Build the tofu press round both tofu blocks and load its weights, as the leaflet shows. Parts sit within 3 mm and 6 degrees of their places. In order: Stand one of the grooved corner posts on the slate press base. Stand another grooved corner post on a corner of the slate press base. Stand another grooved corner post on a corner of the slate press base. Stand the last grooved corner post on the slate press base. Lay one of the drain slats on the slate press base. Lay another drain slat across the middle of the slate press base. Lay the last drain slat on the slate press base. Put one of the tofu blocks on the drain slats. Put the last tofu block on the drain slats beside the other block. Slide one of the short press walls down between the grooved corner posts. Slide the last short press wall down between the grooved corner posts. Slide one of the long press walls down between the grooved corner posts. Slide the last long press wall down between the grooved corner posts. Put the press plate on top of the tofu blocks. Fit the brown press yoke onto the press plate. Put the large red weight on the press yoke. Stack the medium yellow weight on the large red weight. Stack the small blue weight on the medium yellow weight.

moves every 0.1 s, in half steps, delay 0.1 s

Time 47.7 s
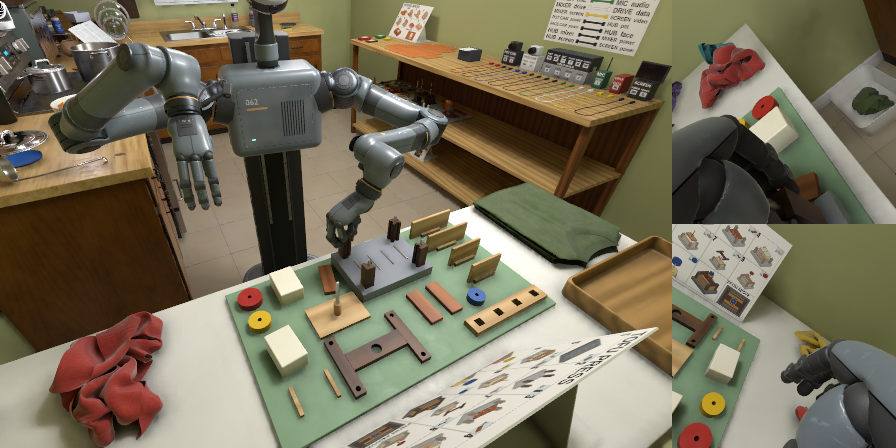C537 R439588402500600500534500406096t517487622i529606623m506607625r482607621e352577443 L506639423502600501588497548017t516473623i525439625m506439625r486457556e571599509

L500506500
L500512500
L500512500
L500508500
hold
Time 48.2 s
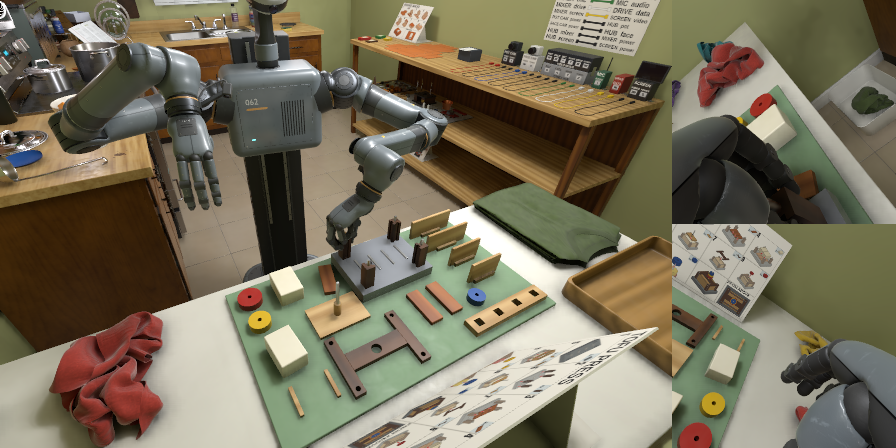C537 R439588402500600500534500406096t517487622i529606623m506607625r482607621e352577443 L506641423502600501588497548017t516473623i525439625m506439625r486457556e571599509

hold
Lt502486496i499508497m500506497
Lt501495499i500503499m500502499
L500498500t500501500i500499500m500499500
Lt500501500i500499500m500499500
Lt500501500i500498500m500498500
Lt500502500i500498500m500498500
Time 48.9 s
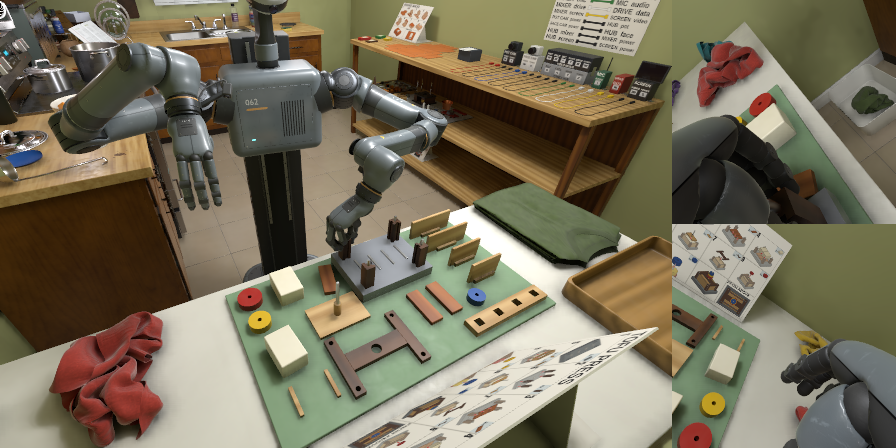C537 R439588402500600500534500406096t517487622i529606623m506607625r482607621e352577443 L506641423502600501588497548021t516475623i525438625m506438625r486457556e571600509

Lt500505500i501493500m500493500r500501502
Lt501511500i501488500m500488500r500501505
Lt501514500i502484500m500484500r500503507
Lt501516500i502483500m500482500r500502507
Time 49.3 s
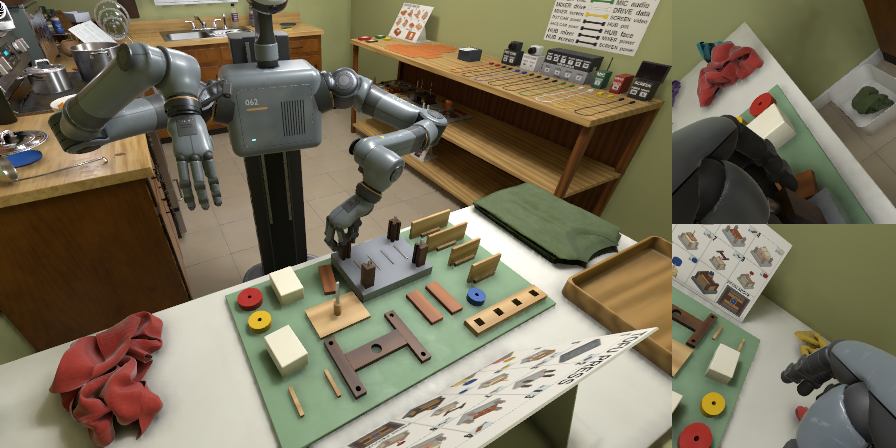C537 R439588402500600500534500406096t517487622i529606623m506607625r482607621e352577443 L506641423502600501588497548037t516482624i526428625m506428625r487458560e571599509

Lt500517500i502483499m500482499r500501505
Lt500518500i502482499m500482499r500500503
Lt500515499i502482499m500482499
Lt500512498i501485499m500484500r500500501
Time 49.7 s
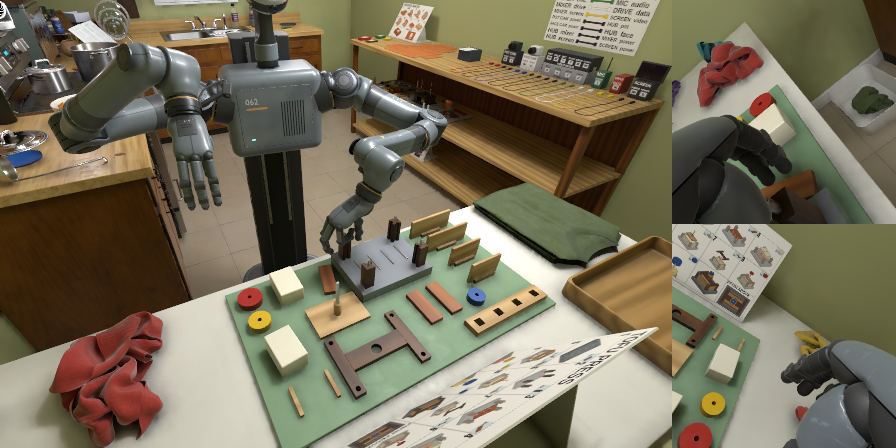C537 R439588402500600500534500406096t517487622i529606623m506607625r482607621e352577443 L506641423502600501588497548082t517504624i528406625m506406624r487460566e571599509

hold
hold
hold
hold
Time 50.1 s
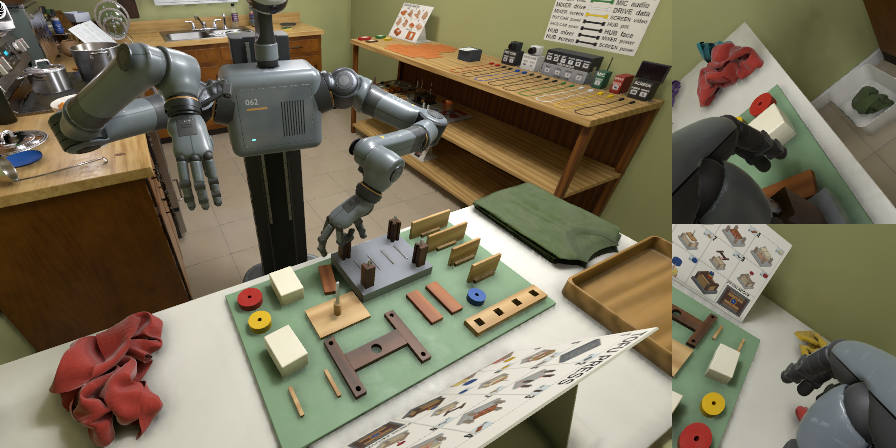C537 R439588402500600500534500406096t517487622i529606623m506607625r482607621e352577443 L506641423502600501588497548096t517512622i529394624m506393625r487460567e571599509

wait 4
L500496500
L502478498
L506462497500496500500
L523454490500482500500
L542454484500470500500
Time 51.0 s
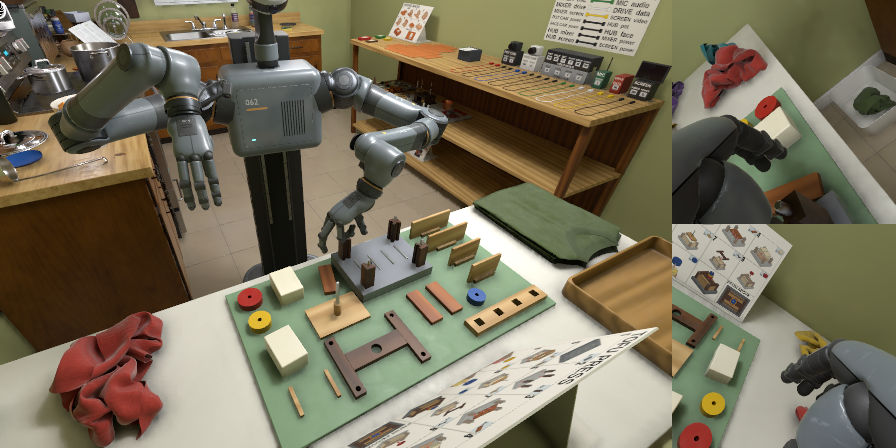C537 R439588402500600500534500406096t517487622i529606623m506607625r482607621e352577443 L507636422502600501586498551096t517512622i529394624m506393625r487460567e572597509

L550460478500464500500
L552468477500462502500
L552476475498462502500
L552482477498462500500
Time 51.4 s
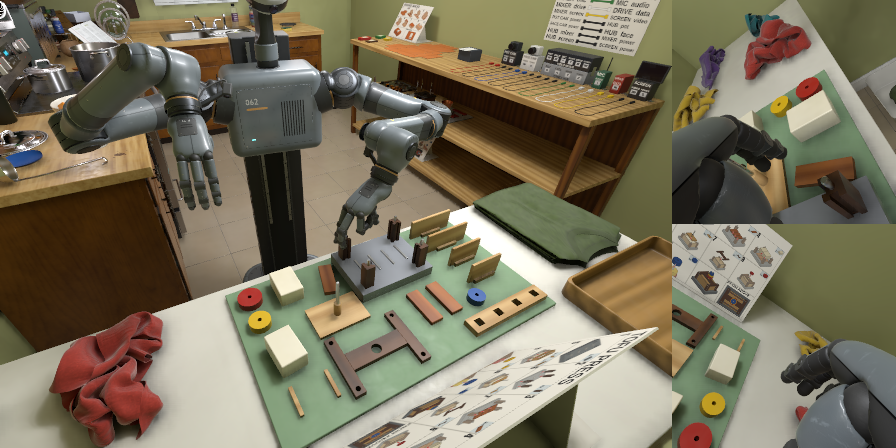C537 R439587402500600500534500406096t517487622i529606623m506607625r482607621e352577443 L518628417501600501569498572096t517512622i529394624m506393625r487460567e574593513

L550484476498462500500
L552486477498462500500
L552488477500460500500
L552492477500460500500
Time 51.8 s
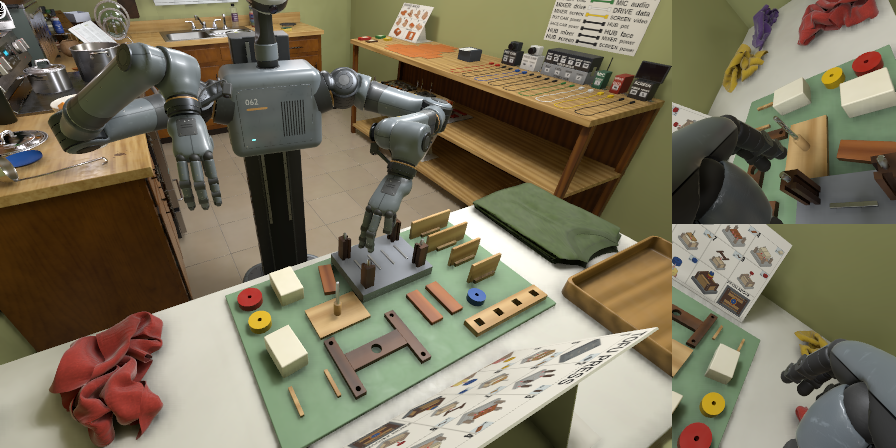C537 R439587402500600500534500406096t517487622i529606623m506607625r482607621e352577443 L530624412501600501545499589096t517512622i529394624m506393625r487460567e575591514

L552496477498462500500e502492502
L552498477498462500500e502490500
L550500476498462500500e499500494
L550504476498462500500e497506492
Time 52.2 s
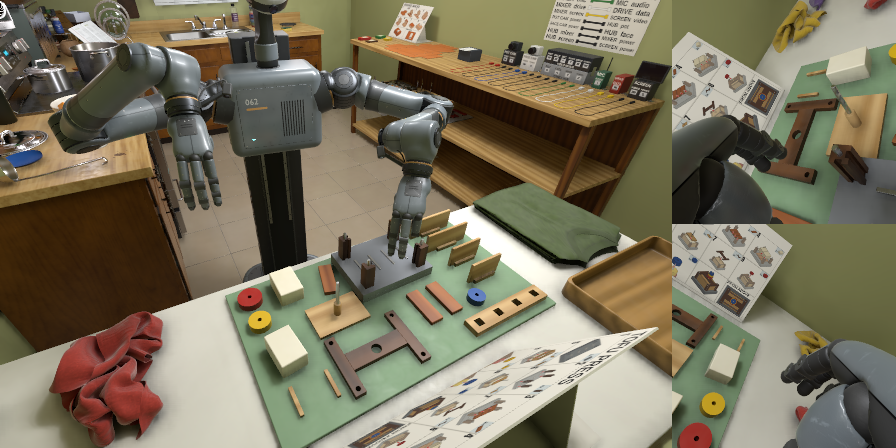C537 R439588402500600500534500406096t517487622i529606623m506607625r482607621e352577443 L541624406500600501516499599096t517512622i529394624m506393625r487460567e575590514

L550510476498462500500
L552514477498462500500
L552522477498462500500
L552528477498462500500
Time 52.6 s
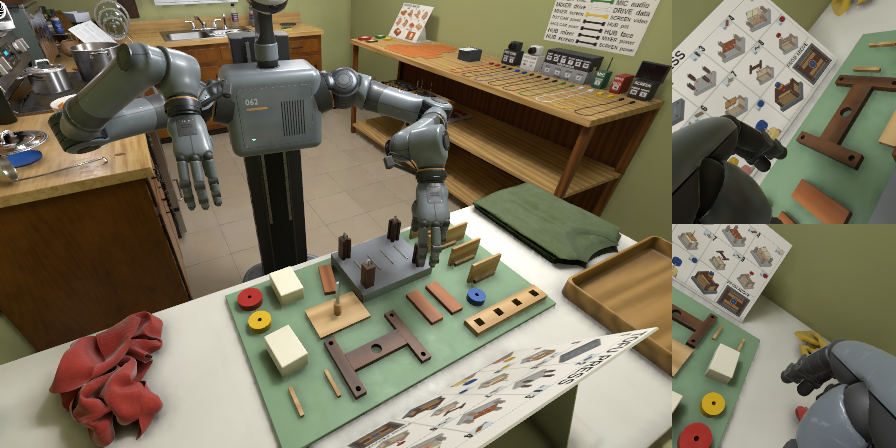C537 R439588402500600500534500406096t517487622i529606623m506607625r482607621e352577443 L551626402499600500491500600096t517512622i529394624m506393625r487460567e574591512

L552540477498462498500
L550554476498462498500
L540574481498468500500
L531586487500476500500
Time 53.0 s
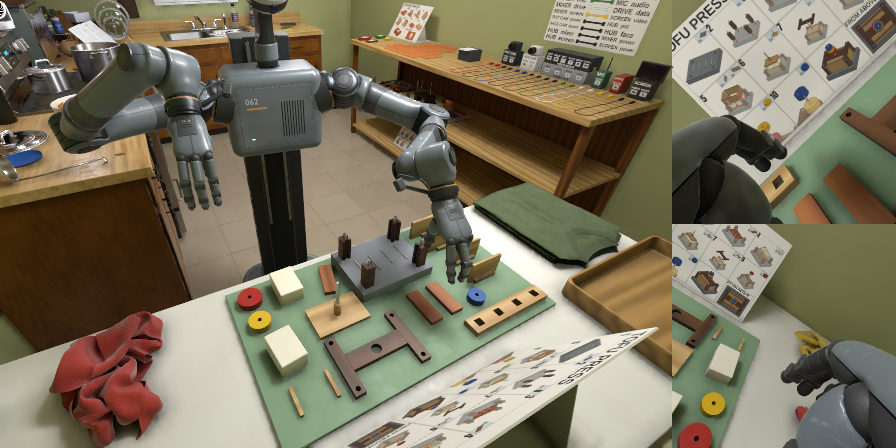C537 R439587402500600500534500406096t517487622i529606623m506607625r482607621e352577443 L564636396500600499459501591096t517512622i529394624m506393625r487460567e571598508

L519572492500488498500
L506548497498496498500
L500526502
hold
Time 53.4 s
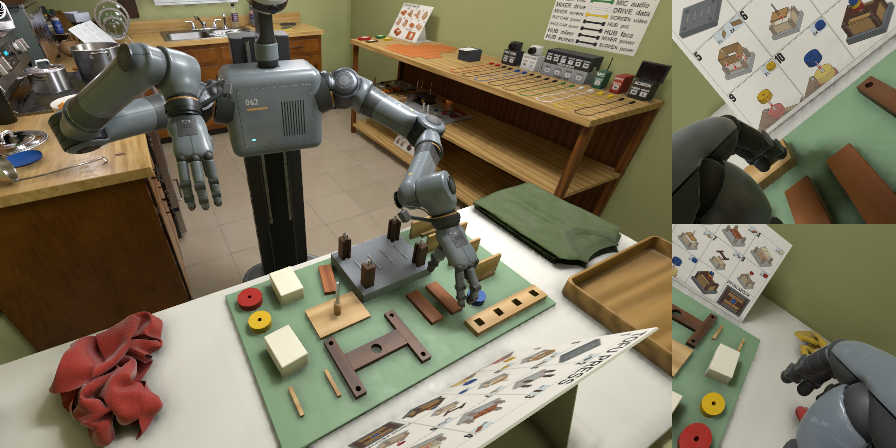C537 R440588402500600500534500406096t517487622i529606623m506607625r482607621e352577443 L567649394500600499452501588096t517512622i529394624m506393625r487460567e569603507

hold
hold
hold
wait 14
L500512500
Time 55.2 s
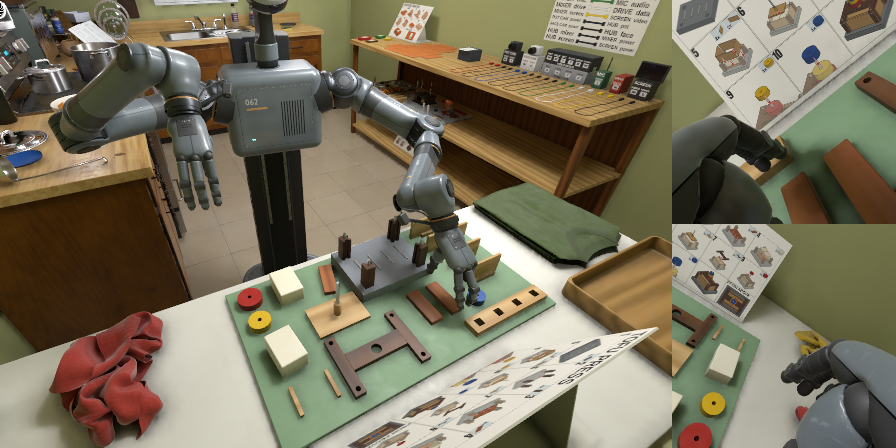C537 R439588402500600500534500406096t517487622i529606623m506607625r482607621e352577443 L567650394501600499452502588096t517512622i529394624m506393625r487460567e569603507

L500524500
L500532500e496508498
L500530500e498504498
L500524500
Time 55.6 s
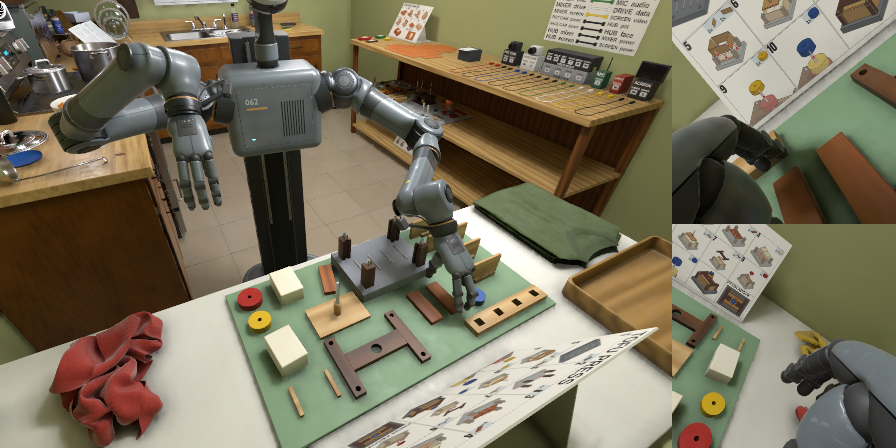C537 R439587402500600500534500406096t517487622i529606623m506607625r482607621e352577443 L567656394501600499452501588096t517512622i529394624m506393625r487460567e568605507

L500518500500500502500
L500512500
L500506500
hold
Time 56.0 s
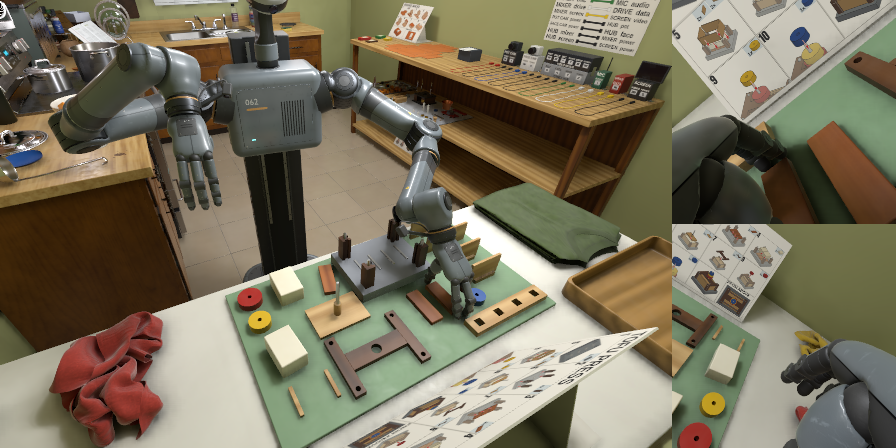C537 R439588402500600500534500406096t517487622i529606623m506607625r482607621e352577443 L567659394500600499452501588096t517512622i529394624m506393625r487460567e568606507

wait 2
L500502500
L500502500502500500500
Lt500493501i500501500m500502500
Lt500489501i500504501m500505500
L500500500t500490501i500504501m500506500
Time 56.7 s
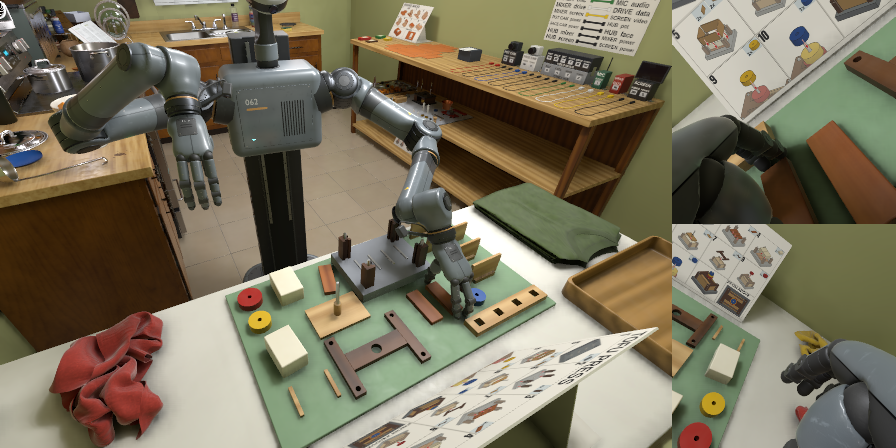C537 R439587402500600500534500406096t517487622i529606623m506607625r482607621e352577443 L567659394500600499452501588096t517511622i529395624m506393624r487460567e568606507

Lt500497501
Lm500506501
Lt501492502i500505502m500503501
Lt501486502i500506502m500504501r500500498
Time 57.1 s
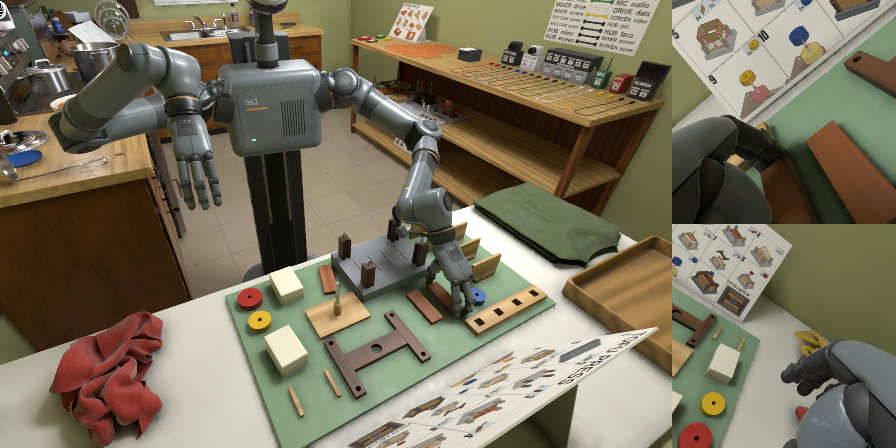C537 R439588402500600500534500406096t517487622i529606623m506607625r482607621e352577443 L567659394500600499452501588094t516507623i529396624m506397624r487460567e568606506

Lt501481502i499508502m500506501r500500497
Li499509502
Lt501484501i499510502m500507501r500500497
Lr500500497
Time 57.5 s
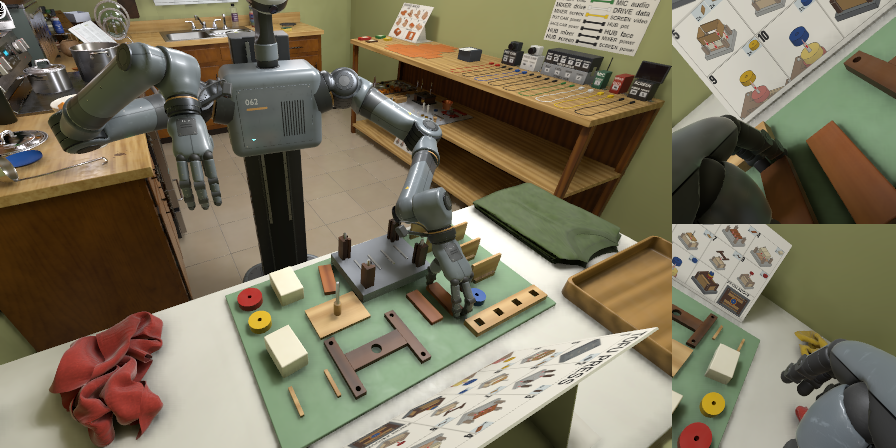C537 R439587402500600500534500406096t517487622i529606623m506607625r482607621e352577443 L567659394500600499452501588092t516504624i529396624m506396624r487460564e568606506

hold
L500488500r500500497
L500470500
L498440502
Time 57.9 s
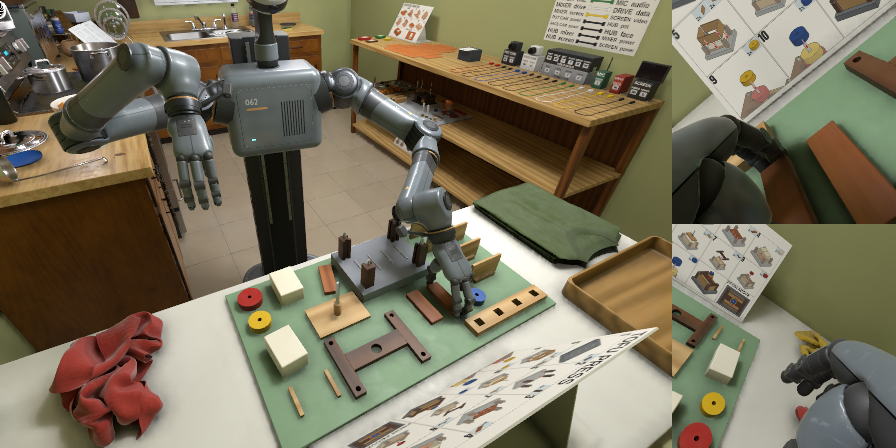C537 R439588402500600500534500406096t517487622i529606623m506607625r482607621e352577443 L567657394500600499452501588092t516504623i529396624m506396625r487460560e568605507

L495418506r500499498
L491404509
L489400513
L482402520r500499498e515460509
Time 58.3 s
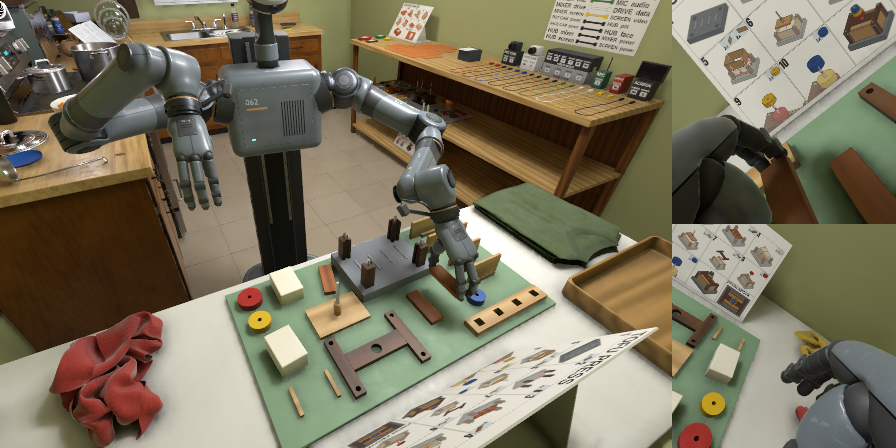C537 R439588402500600500534500406096t517487622i529606623m506607625r482607621e352577443 L566642395500600499452501588092t516504623i529396624m506396625r487459558e570600507

L475406530e517456514
L464414541500500502500
L455426552
L446454563
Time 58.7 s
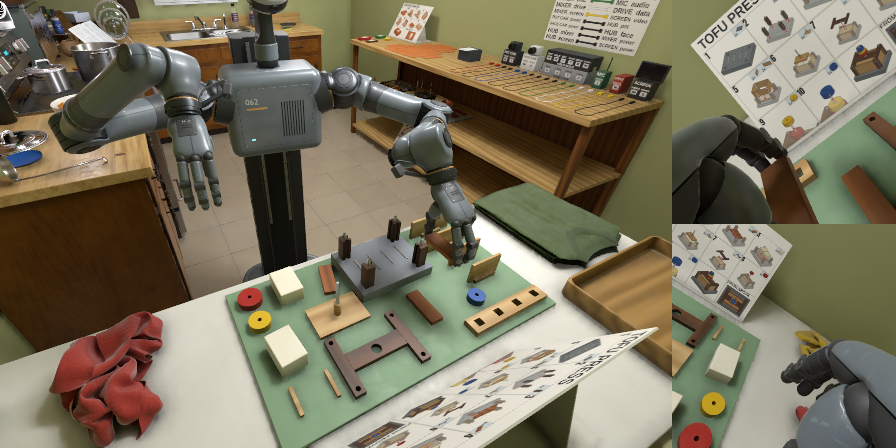C537 R439588402500600501534500406096t517487622i529606623m506607625r482607621e352577443 L559619403500600498452501588092t516504623i529396624m506396625r487458556e575590512

L439484573500500502500
L441522571
L446552563
L455576550502500502500
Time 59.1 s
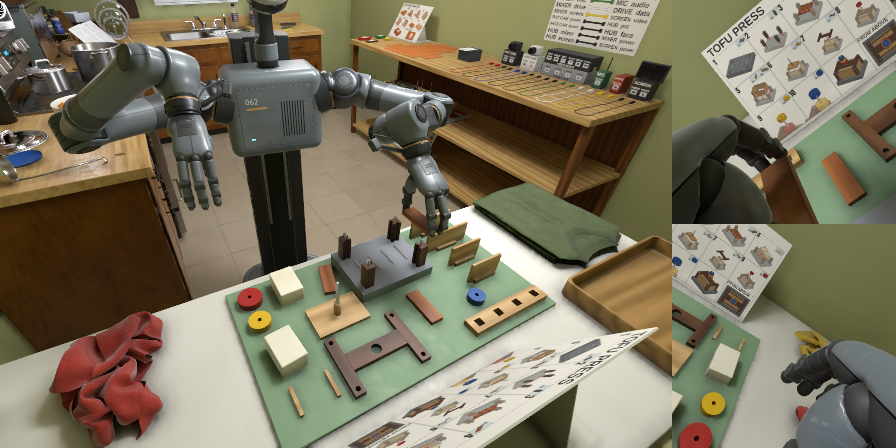C537 R439587402500600501534500406096t517487622i529606623m506607625r482607621e352577443 L547619418499600497452502588092t516504623i529396624m506396625r487458556e577591522

L467590535
L478592524e496528524
L487588515
L493570509
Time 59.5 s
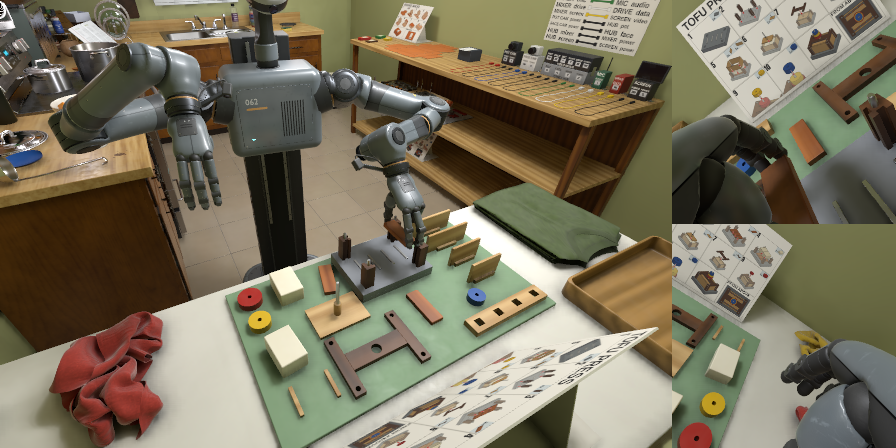C537 R439587402500600501534500406096t517487622i529606623m506607625r482607621e352577443 L541635425498600498451501587092t516504623i529396624m506396625r487458556e576595527

L498550504
L500526502
hold
L500500500
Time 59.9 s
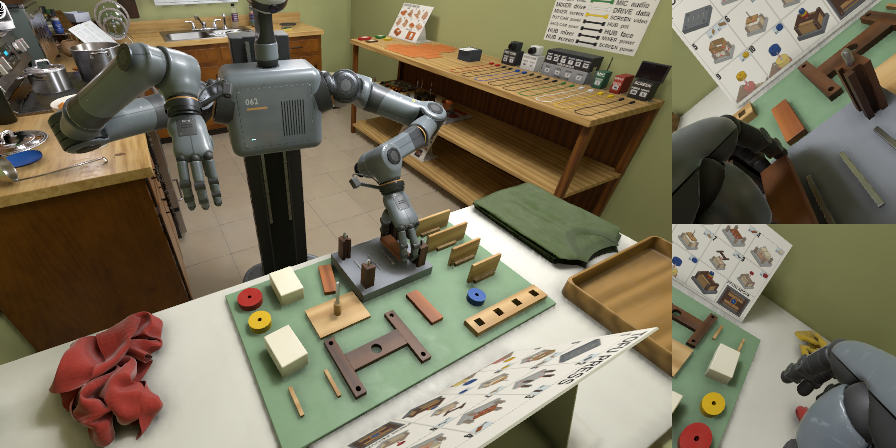C537 R439588402500600500534500406096t517487622i529606623m506607625r482607621e352577443 L540647426498600498452501587092t516504623i529396624m506396625r487458556e575600529

hold
L500500500
L500502500
L500506500502498502500
L500514500
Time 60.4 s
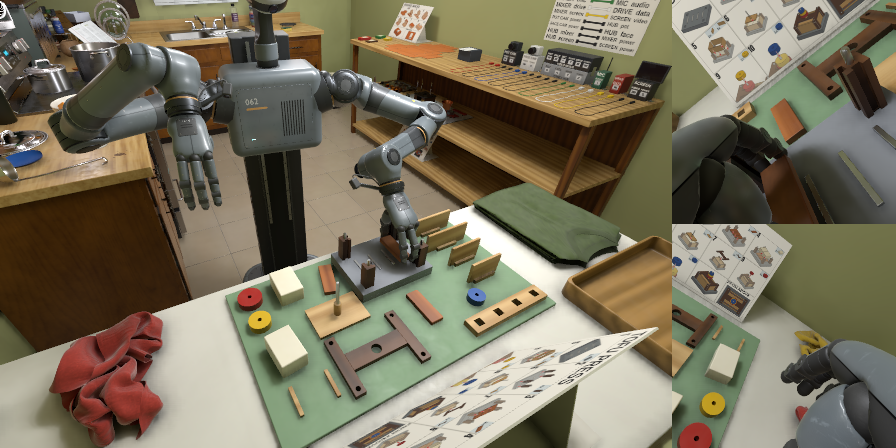C537 R439587402500600500534500406096t517487622i529606623m506607625r482607621e352577443 L540648426497600499451500587092t516504623i529396624m506396625r487458556e575601528

L500520500
L500518500500498500500
L500512500
L500506500
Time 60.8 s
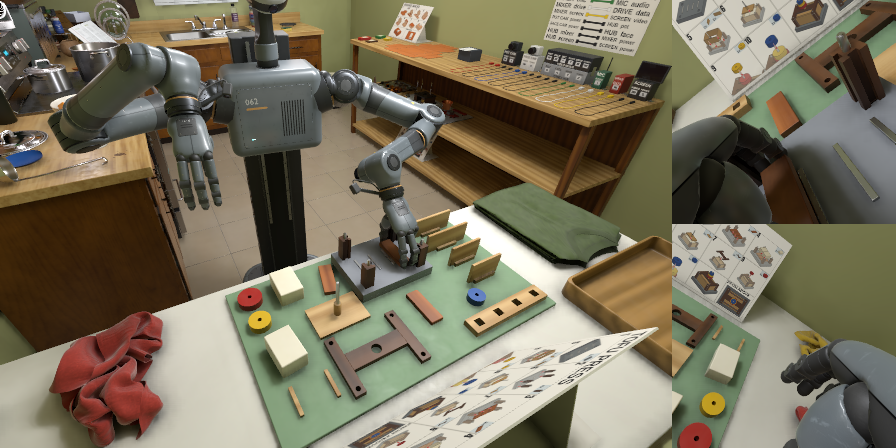C537 R439587402500600500534500406096t517487622i529606623m506607625r482607621e352577443 L540651426497600499450500587092t516504623i529396624m506396625r487458556e574602528

hold
L500504500
hold
Lt500487502i499509503m500506501r500499500
Lt500495501i500504501m500502500
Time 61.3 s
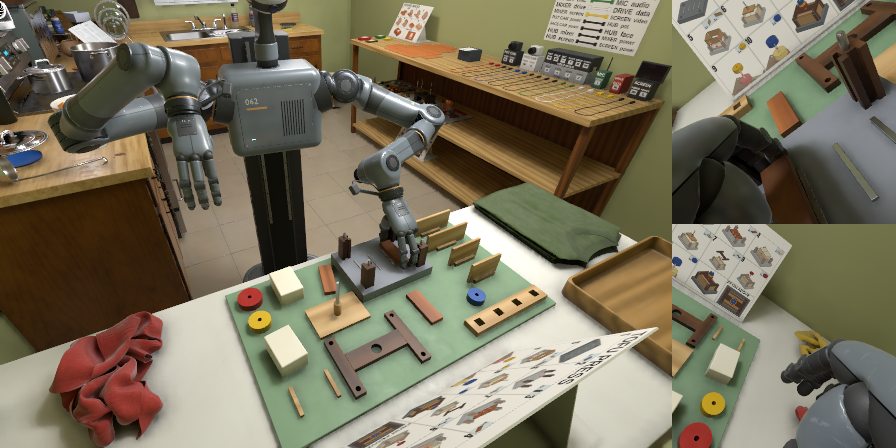C537 R439587402500600500534500406096t517487622i529606623m506607625r482607621e352577443 L540651426498600498450500587092t516504623i529396624m506396624r486458556e574603528

L500502500t500501500i500499500m500499500r500501500
Lr500501500
Lt500501500i500498499m500498500
Li500498499m500497500
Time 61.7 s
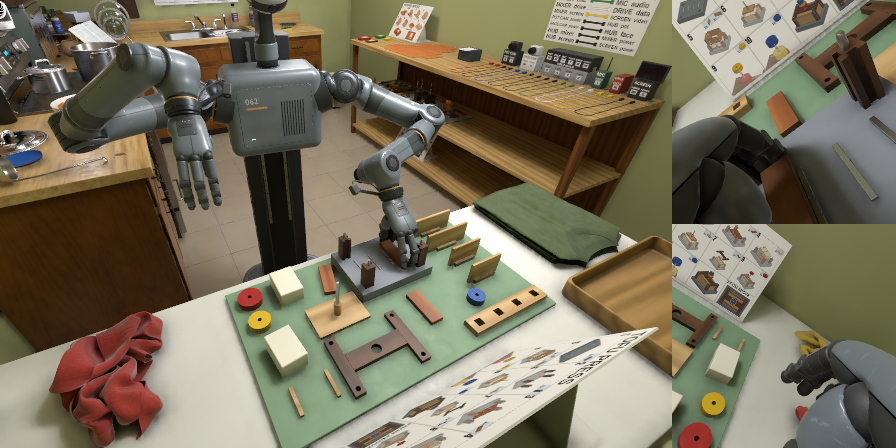C537 R439587402500600500534500406096t517487622i529606623m506607625r482607621e352577443 L540651426498600498450500587096t516507623i529394624m506395624r487458556e574603528

Lt500504500i500496499r500500501
Lt501506499i500498500r500501505
Li500501501r500502506
Lm500498500r500502506
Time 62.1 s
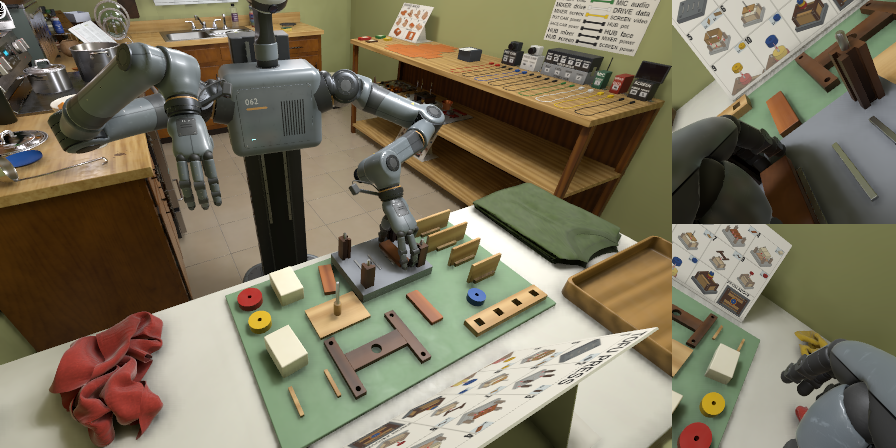C537 R439587402500600500534500406096t517487622i529606623m506607625r482607621e352577443 L540651426497600498450500587096t517512622i529392623m506394624r487459560e574603528

Lr500500505
Lr500500504
L500500500i500499500m500498501
Lr500500502
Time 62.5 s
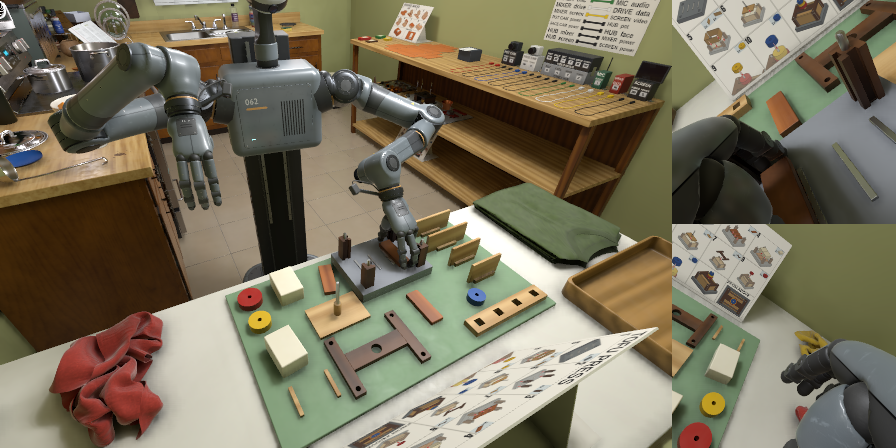C537 R439587402500600500534500406096t517487622i529606623m506607625r482607621e352577443 L540651426497600499450500587096t517513622i529394624m506392625r487460566e574602528

hold
hold
L500484500
L500462498m500500499
L502440496m500501499
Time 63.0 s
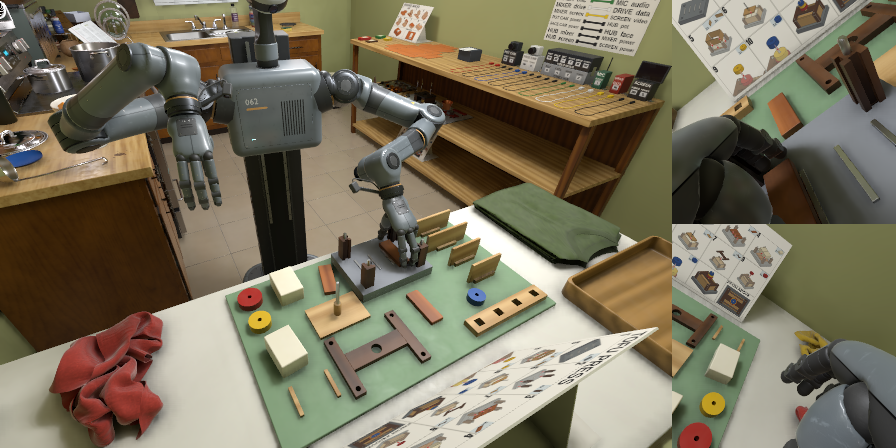C537 R439588402500600500534500406096t517487622i529606623m506607625r482607621e352577443 L540647426497600499450500587096t517513622i529394623m506392625r487460567e575601528

L505428488e509466485
L513428463m500501500
L524440434500502498500
L530474412
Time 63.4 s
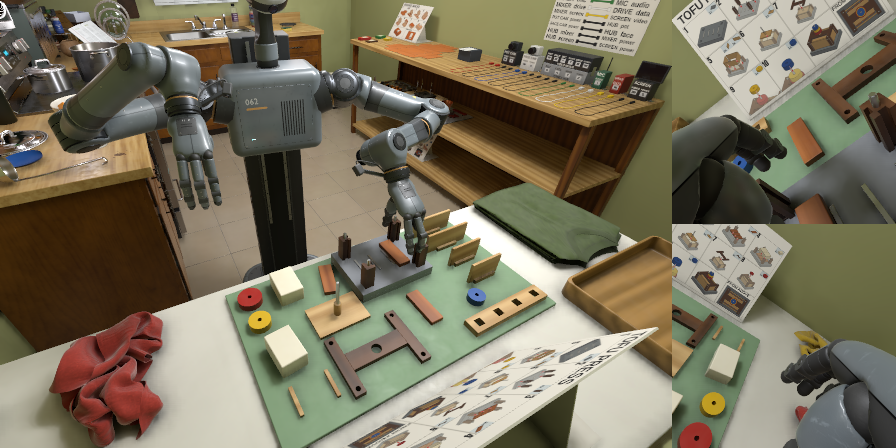C537 R439587402500600500534500406096t517487622i529606623m506607625r482607621e352577443 L543633418498600499451500587096t517513622i529394623m506393624r487460567e575596520

L535508405500500498500
L534534407
L532548413498502496500
L529558422
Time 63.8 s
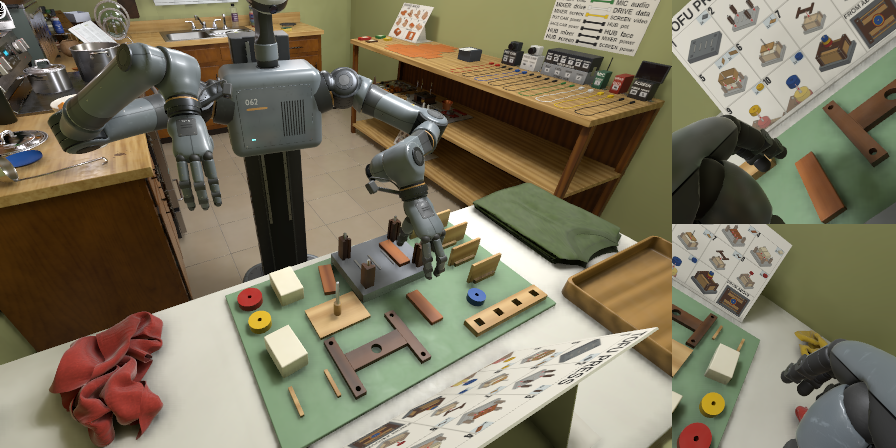C537 R439588402500600500534500406096t517487622i529606623m506607625r482607621e352577443 L549637400499600500451499587096t517513622i529394623m506393625r487460567e571599509

L524560434e472518455
L516554455e479514470
L508542477e487512485
L505524492
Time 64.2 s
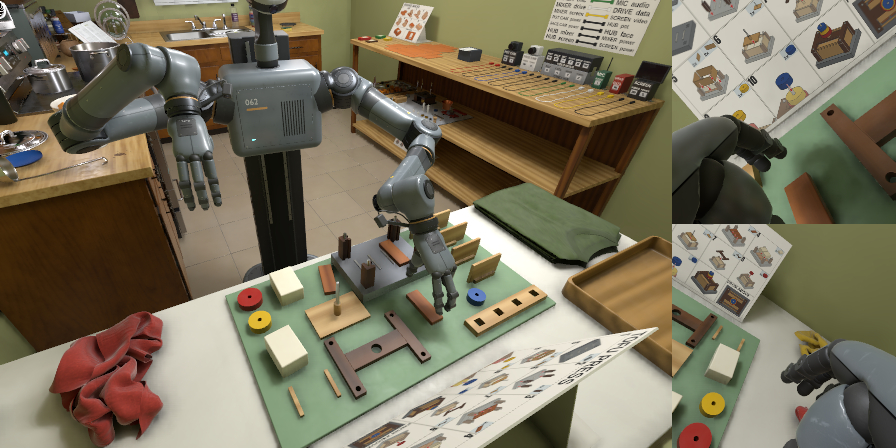C537 R439588402500600500534500406096t517487622i529606623m506607625r482607621e352577443 L554649387500600500452500588096t517513622i529394623m506393625r487460567e564603498

hold
hold
hold
L500512500
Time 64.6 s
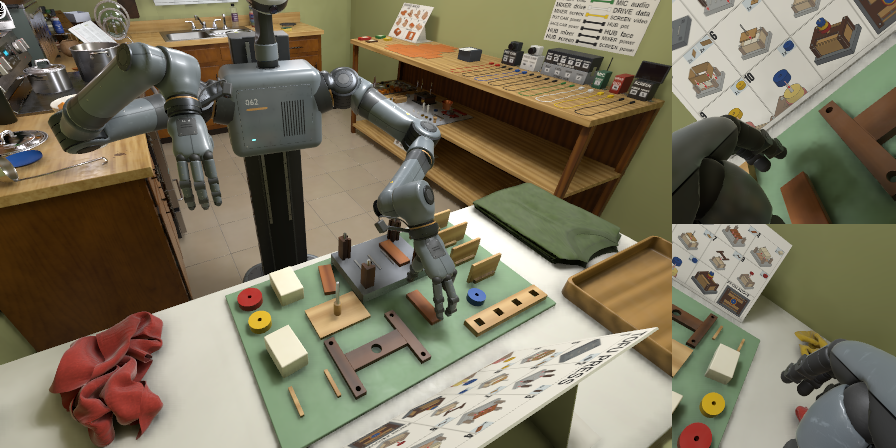C537 R439587402500600500534500406096t517487622i529606623m506607625r482607621e352577443 L554650387500600499452501587096t517513622i529394623m506393625r487460567e564604498

L500526500500500498500
L498532500
L500530500
L500526502
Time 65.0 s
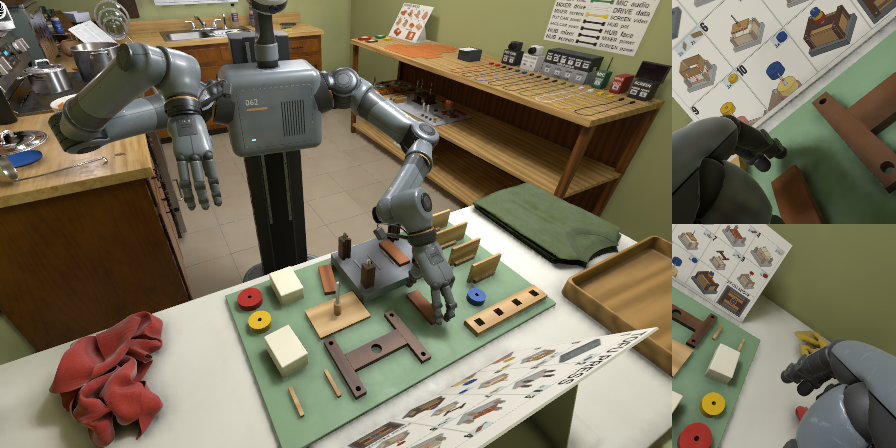C537 R439588402500600500534500406096t517487622i529606623m506607625r482607621e352577443 L554656387501600499452501587096t517513622i529394623m506393625r487460567e563606498

L500518500
L500512500
L500508500
hold
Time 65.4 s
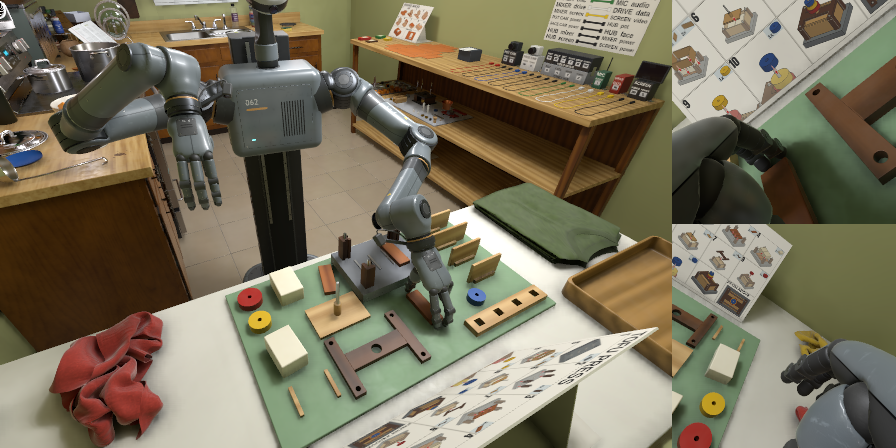C537 R439587402500600500534500406096t517487622i529606623m506607625r482607621e352577443 L554659387501600499452501587096t517513622i529394623m506393624r487460567e563607498

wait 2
Lt500495501i499509501m500505500
hold
Lt500494502i499508501m500506500
L500500502t500497501i500500501m500506500
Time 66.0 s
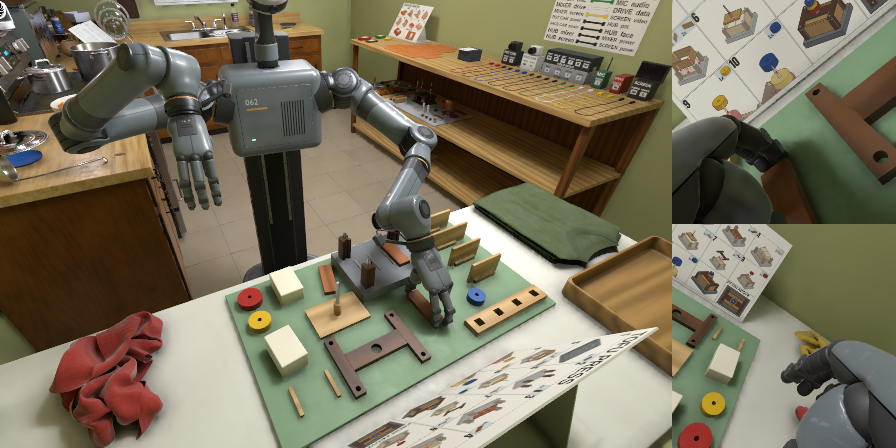C537 R439588402500600500534500406096t517487622i529606623m506607625r482607621e352577443 L554659387501600499451502587096t517512622i528400624m506395624r487460567e562607498

Li500500501m500506501
Lm500506501
Lt500501499i500501500m500506500
Lt500501500
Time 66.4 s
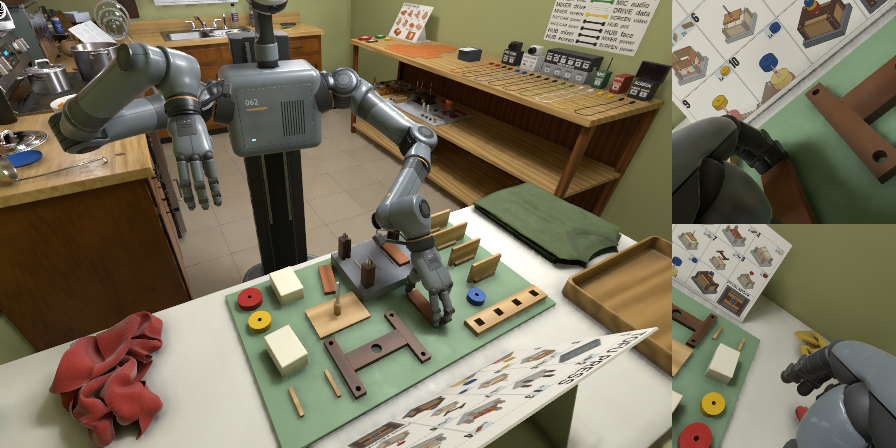C537 R439587402500600500534500406096t517487622i529606623m506607625r482607621e352577443 L554659387501600499452502587096t517511622i529399625m506399624r487460567e563607498

L500502500t500491502i500502500m500501500
Lt500484504i500504501m500502501r500500498
Lt500480504i500506502m500504501r500500497
Lt500483503m500506501
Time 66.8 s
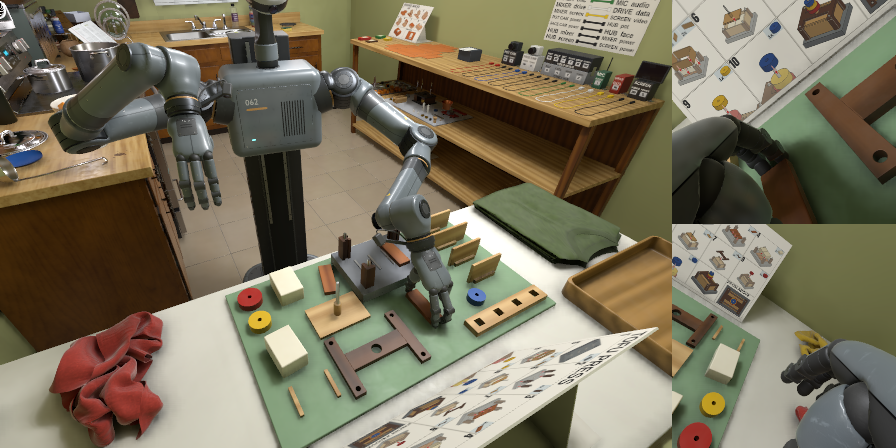C537 R439587402500600500534500406096t517487622i529606623m506607625r482607621e352577443 L554659387501600499452501587093t517510623i528400625m506400624r487460567e563607498

Lt501485503r500500497
Li499508502m500507501r500500497
hold
Lr500500497
